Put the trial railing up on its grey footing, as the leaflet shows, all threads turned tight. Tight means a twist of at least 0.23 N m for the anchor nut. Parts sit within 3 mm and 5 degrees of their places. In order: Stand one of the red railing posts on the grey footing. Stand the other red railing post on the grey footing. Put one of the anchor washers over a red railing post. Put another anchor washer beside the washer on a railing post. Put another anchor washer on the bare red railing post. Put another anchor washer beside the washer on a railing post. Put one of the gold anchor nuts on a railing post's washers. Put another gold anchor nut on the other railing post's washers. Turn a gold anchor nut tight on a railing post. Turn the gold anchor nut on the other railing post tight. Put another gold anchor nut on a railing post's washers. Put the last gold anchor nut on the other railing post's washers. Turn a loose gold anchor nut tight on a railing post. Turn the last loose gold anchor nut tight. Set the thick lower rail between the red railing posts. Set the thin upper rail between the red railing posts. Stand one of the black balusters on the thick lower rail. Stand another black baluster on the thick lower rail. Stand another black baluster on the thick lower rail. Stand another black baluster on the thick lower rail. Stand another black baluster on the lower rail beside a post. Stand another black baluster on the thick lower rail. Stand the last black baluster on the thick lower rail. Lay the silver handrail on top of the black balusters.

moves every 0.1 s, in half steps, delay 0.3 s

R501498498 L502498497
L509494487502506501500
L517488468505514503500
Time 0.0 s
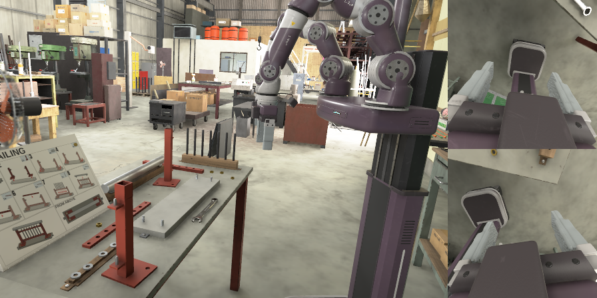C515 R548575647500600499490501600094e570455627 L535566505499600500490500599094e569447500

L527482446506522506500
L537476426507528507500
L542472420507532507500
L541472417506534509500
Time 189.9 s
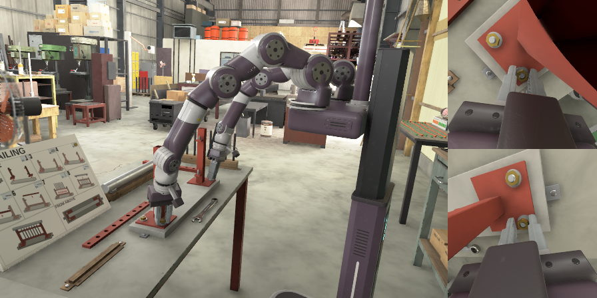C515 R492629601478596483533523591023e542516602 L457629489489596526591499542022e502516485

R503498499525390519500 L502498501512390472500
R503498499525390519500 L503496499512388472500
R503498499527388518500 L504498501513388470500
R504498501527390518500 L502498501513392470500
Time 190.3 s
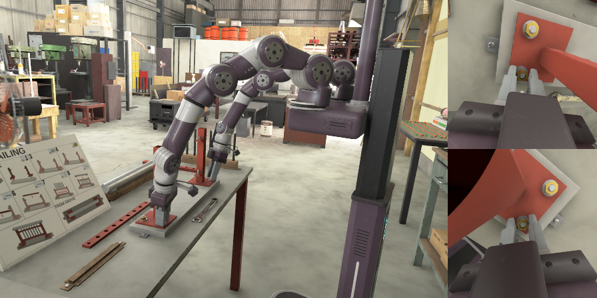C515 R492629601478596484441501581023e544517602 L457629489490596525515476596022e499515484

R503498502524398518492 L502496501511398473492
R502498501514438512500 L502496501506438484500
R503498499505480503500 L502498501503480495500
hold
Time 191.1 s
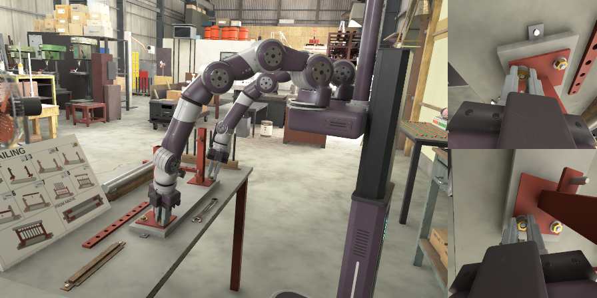C515 R492629601478596484404476488018e547519601 L457629489490596526420476556018e496513483

R503498499488548492500 L502498501496548514500
R503498499477596484500 L502498501489596527500
R503498499473610482500 L502498501487610530500
R504498501475610481500 L502498501487610530500
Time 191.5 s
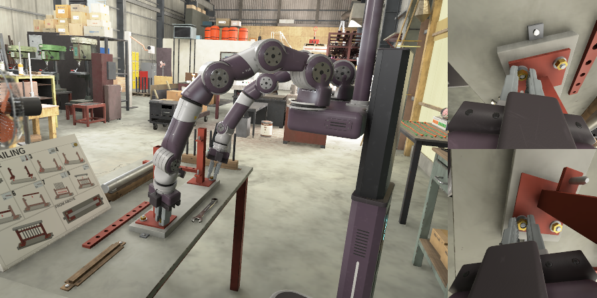C515 R492629601478596484403476494017e547519601 L457629489490596526424476560018e496513483

R504500501473610479500 L502498501489610531500
R504500501473610482500 L502498501489610531500
R504500501473610482500 L502498501487610530500
R504498501472610481500 L503498499487610530500
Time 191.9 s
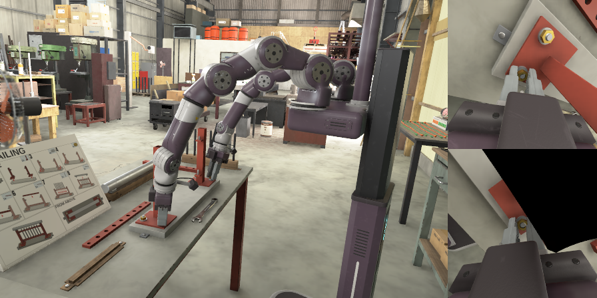C515 R492629601478596484431496572017e545517601 L457629489489596525501475597018e498514484

R503498499472610481500 L503498499489612531500
R503498499475602483510 L503498499488602528510
R503498499485564490505 L503496499492562516506
R503498499495520497500 L502496501497520505500
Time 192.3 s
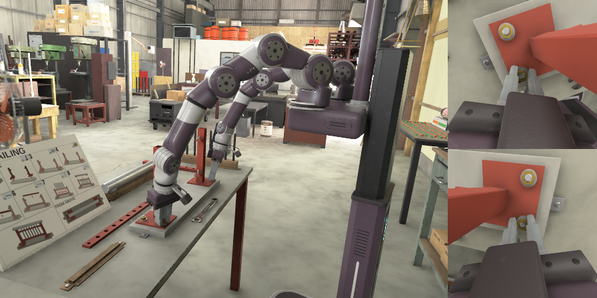C515 R492629601478596484510519598018e543516602 L457629489489596526578492562017e501516485

hold
hold
hold
R502498501502492501500 L503498499501492498500
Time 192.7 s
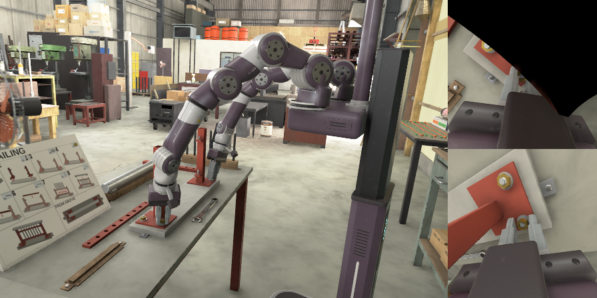C515 R492629601478596484548525584023e542516602 L457629489490596526596503527019e502517485

R503498499512452508500 L503498499505452489500
R503498499521410516500 L503498499510410478500
R502496501524392518500 L502498501512392472500
R504498501525390519500 L503498502513388470500
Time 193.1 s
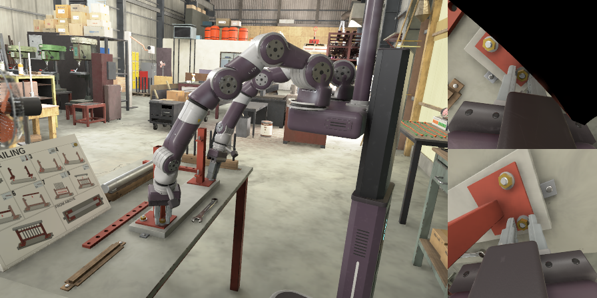C515 R492629601478596484541524588023e542516602 L457629489490596525594501535023e502517485

R503498502525390519500 L503498502513390470500
R502498501527388518500 L503496499513390470500
R503498499527390518500 L503496499511390469500
R504498501525390519500e506504499 L503498499511388469500
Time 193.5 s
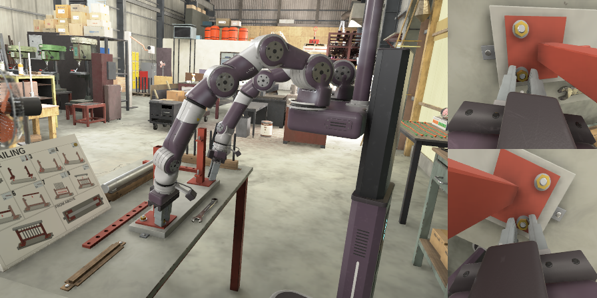C515 R492629601478596483460506591023e544517602 L457629489489596526536480591023e500516485

R503498499525390519500 L503498502512390472500
R504498501525398517492 L503498502511398473491
R502498501515438510500 L502498501507438483500
R503498499504480505500
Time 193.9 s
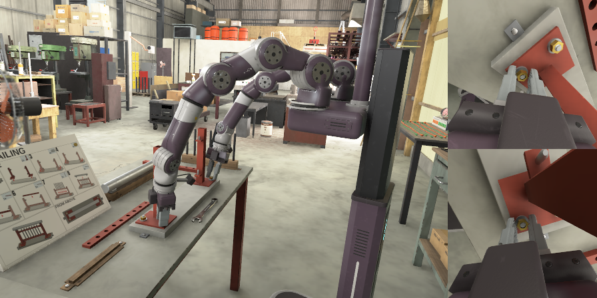C515 R492629601478596483406483528023e546518601 L457629489490596525450473582023e497514484

L502496501502498501500
R503498499498508499496 L502496501499508504500
R503498499488548492500 L502496501496548514500
R503498499478590486500 L502496501491590525500
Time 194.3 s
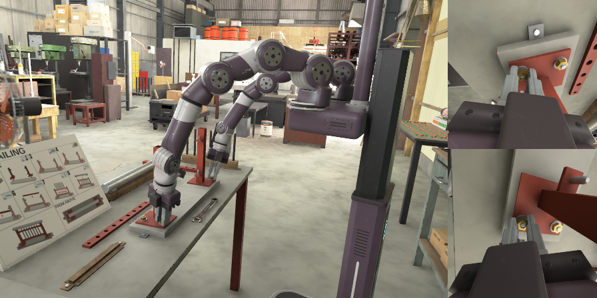C515 R492629601478596484404476488018e547520601 L457629489490596526421477556018e496514483

R503498499473608482500 L502496501489606531500
R503498499473610482500 L502496501489610531500
R503498499475610481500 L502496501488610528500
R503500499473610479500 L502498501487610530500
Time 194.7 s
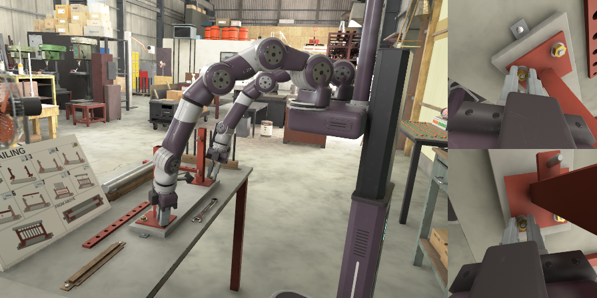C515 R492629601478596484405482525017e546519601 L457629489490596526448473581018e497514484

R504500501473610482500 L502498501489610531500
R504500501473612482500 L502496501489612531500
R503498499472612481500 L502496501489612531500
R503498499473604482510 L502498501488604528510
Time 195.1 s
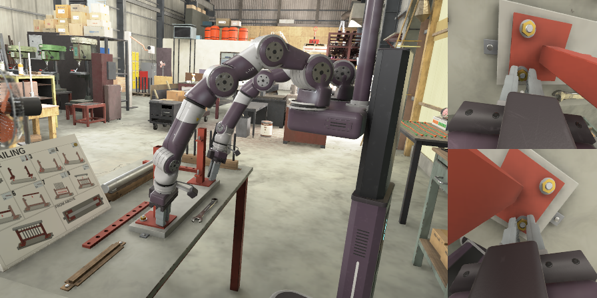C515 R492629601478596484467508594017e544517602 L457629489489596526543481588018e500516484

R503498499485562490505 L503498499492562519505
R503498499494520498500 L503498499497520508500
hold
R502498501502492501500 L503498502501492498500
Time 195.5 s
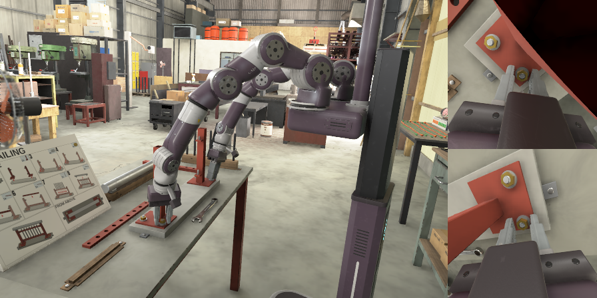C515 R492629601478596484545524586024e542516602 L457629489490596526595502531027e502517485

R502498501512452508500 L503498502504452486500
R503498499521410516500 L503498499509408475500
R502498501524392518500 L503498499512392472500
R503498499525388519500 L502496501513390470500
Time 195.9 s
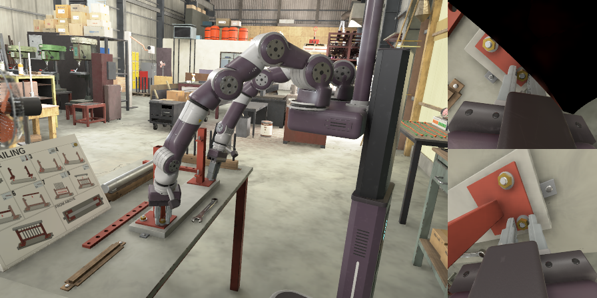C515 R492629601478596484541524588023e542516602 L457629489489596526594501535022e503518485

R503496499525390519500 L502496501513390470500
R504498501525390519500 L504498501512390472500
R503498502525388519500e507506497 L504498501510388471500
R502498501527390518500 L502496501511390469500
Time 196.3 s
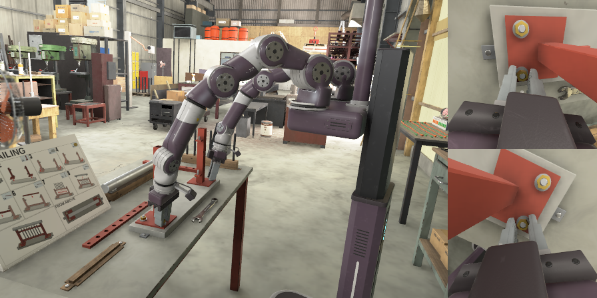C515 R492629601478596483470510595023e544517602 L457629489489596526546482587022e500516484

R502498501527390518500 L502496501513390470500
R503498499524398518492 L503498499511398473492
R504498501514438512500 L503498499507438486500
R503498499504480505500 L502496501503480495500
